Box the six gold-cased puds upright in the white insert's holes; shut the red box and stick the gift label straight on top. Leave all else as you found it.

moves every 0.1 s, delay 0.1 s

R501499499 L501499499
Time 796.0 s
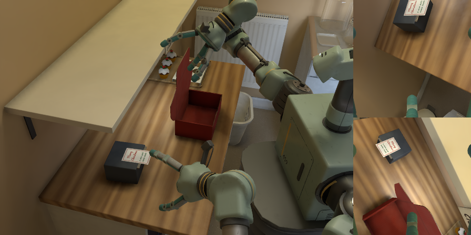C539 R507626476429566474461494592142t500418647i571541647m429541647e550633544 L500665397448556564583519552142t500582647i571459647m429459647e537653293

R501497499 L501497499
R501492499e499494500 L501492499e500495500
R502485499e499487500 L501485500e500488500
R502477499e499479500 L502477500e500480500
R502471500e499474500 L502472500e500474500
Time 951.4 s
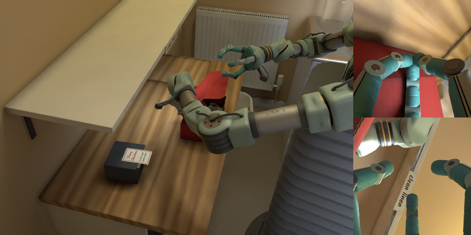C539 R545646509411500455500400500055t500464647i531518646m470518646e651664577 L507699517502581558419467548000t500509646i506496646m493497646e531643417

hold
R504512497500506500500e505516488
R507524496500511499500e512533474
R508535495500513496500 L502499499
R504537497499512491500
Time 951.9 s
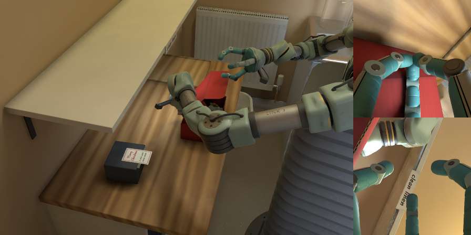C539 R546651509408500461500400500055t500464647i531518646m470518646e654672572 L507699517502581558419467549000t500509646i506496646m493497646e531643417

R499536498499510485500 L503499498
R493533500498509480500 L503499498
R489530500497507477500 L503499498
R486526501497506476500t500499500 L503499499
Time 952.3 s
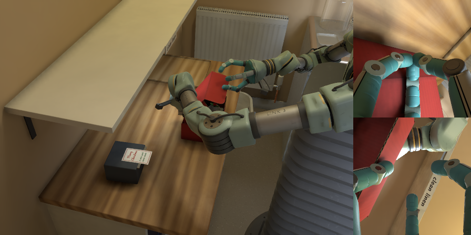C539 R545663509405515472484401503055t500465646i531518646m469518646e652676567 L507699516502581558419467548000t500509646i506496646m493497646e531643416

R484523502497506475500
R484520502498506475500
R485517502498508476500 Li496502498
R487516502499509476500
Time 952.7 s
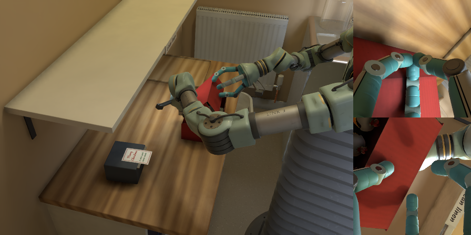C539 R540672510411540477458410508055t500465646i531518646m470518646e640672566 L508699516502581558419467548000t500509646i506497646m493497646e531643416

R491520501501510476500t500498500e458487491
R495523499503511477500t500498501
R498526499506512478500m499500501 L502499499
R499526499510513480500t500502500i495498500m502498500 L503500499500500500500m503498499
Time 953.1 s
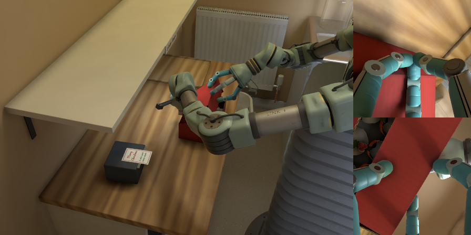C539 R538678509422561486437423513059t500462647i535518645m470518646e628669563 L507698516501581558419467548000t500510646i507499646m493499646e531643416

R497524500512514482500t500507498i490498500m507496498
R496520500513515486500m507496498
R502512497511513490500t500499500i500502501m497501500
R509508496509511494500t500497501
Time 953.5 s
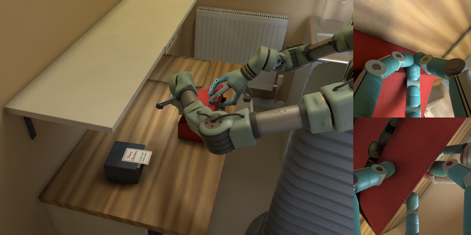C539 R538686510434575504426435515047t500467646i528516645m475516645e618670555 L507699516502581558419467548000t500510646i506498646m492498646e531643416

R514505496506508496500t500497501i505502502m493503502
R518504495m497502501
R518505496
R516508496m501500500
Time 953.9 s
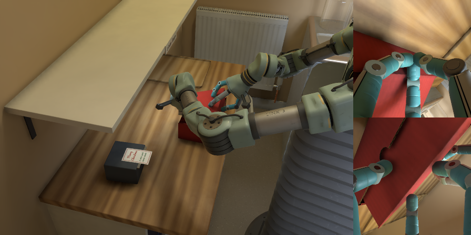C539 R542688509439578514424437518059t500463647i532520647m468518647e617673550 L508699516502581558419467548000t500509646i506497646m492498646e531643416

R512508498t500501500
R508506499i500497500
hold
Ri499496499
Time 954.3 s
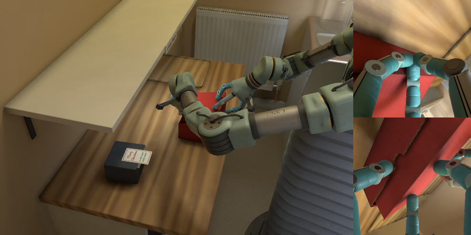C539 R545691508439578515424437518058t500464647i533520647m469518647e620674550 L508699516502581558419467548000t500509646i506497646m492498646e531643416

hold
Ri498496499
R501500500
Ri499496499
Ri498497499
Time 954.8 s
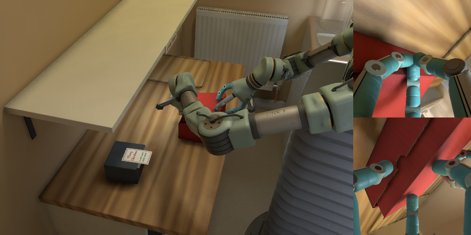C539 R545691508439578514424437517057t500464647i532518647m469518647e620675550 L508699516502581558419467548000t500509646i506497646m492498646e531643416

Ri498497499
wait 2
R501500498500501500500
R500502496500502500500i499498500
R500504495500504500500
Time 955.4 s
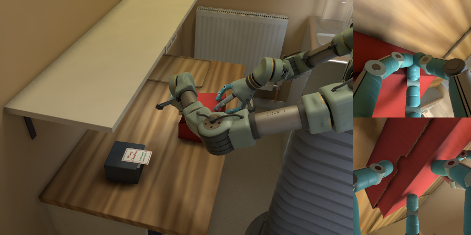C539 R545692508439578515424437518056t500464647i531517646m469518647e620675549 L508699516502581558419467548000t500509646i506497646m492498646e531643416

R500504494500504500500
R500504494500504500500i500500501
R501505496
R502506498i501500501e500499501
